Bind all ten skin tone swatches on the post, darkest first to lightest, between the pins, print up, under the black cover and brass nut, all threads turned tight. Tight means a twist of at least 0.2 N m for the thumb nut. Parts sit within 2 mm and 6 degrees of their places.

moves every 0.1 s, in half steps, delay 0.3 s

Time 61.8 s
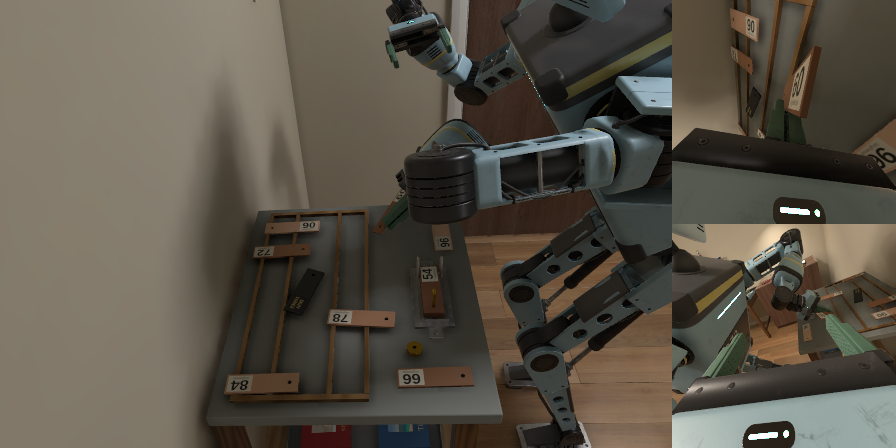C539 R534624546510516402402519493110e579672611 L506678467426566488567574495003e522613406

hold
hold
hold
L500504500
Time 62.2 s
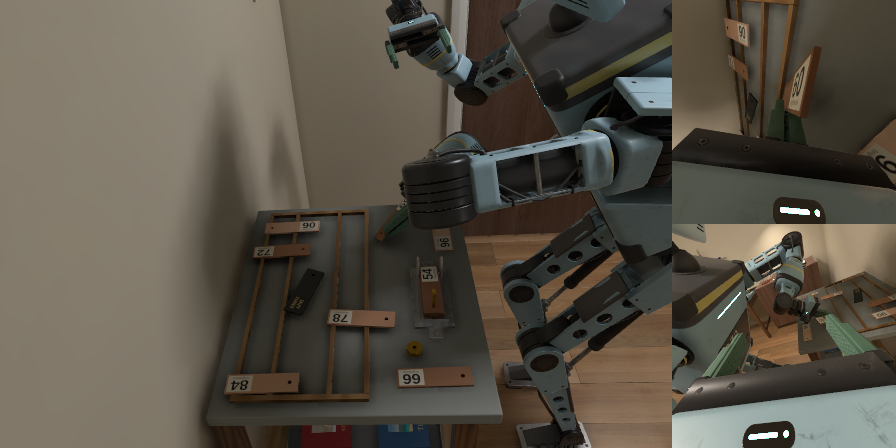C539 R534624546510516402402519493110e579672611 L506682467424564491565575490003e521615407

L500508500
L500512500
L500512500
L500510500
L500500500
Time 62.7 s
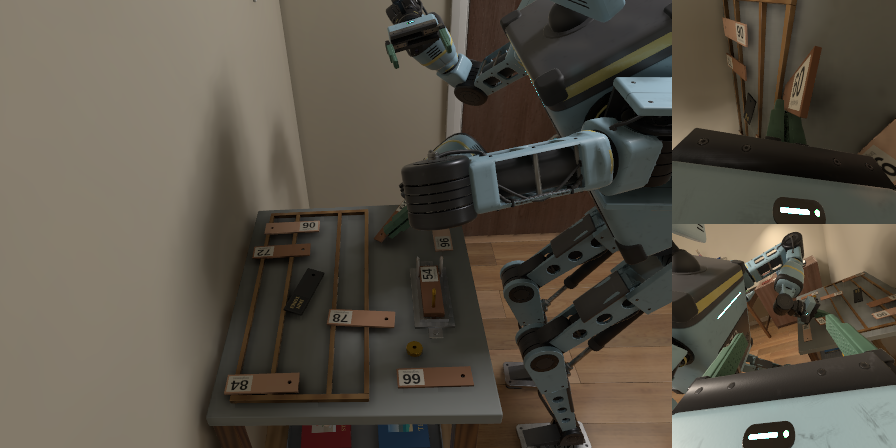C539 R534624546510516402402519493110e579672611 L506683467424564491565575490003e521616407

hold
hold
hold
hold
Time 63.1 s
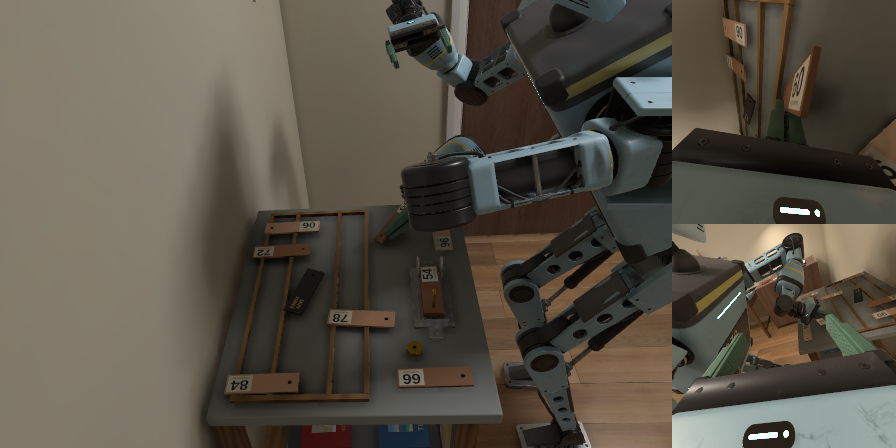C539 R534624546510516402402519493110e579672611 L506684467424564491565576490003e521617408

hold
L500500498500500500523
hold
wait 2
L502500498
